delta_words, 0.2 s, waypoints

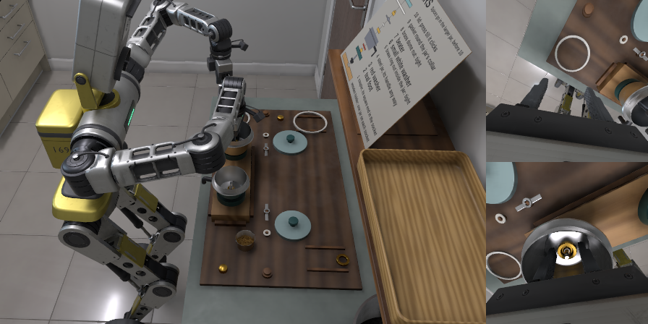R -22 941 1052, 0 100 0, -23 0 -97, 42. L -67 873 1259, 0 100 0, 29 0 -96, 70. Base. Camera 1880, 0 70 71, 100 -1 0

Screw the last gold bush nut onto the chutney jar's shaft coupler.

R up 2 tipright 1 L up 1 near 1 ccw 1 B499500500
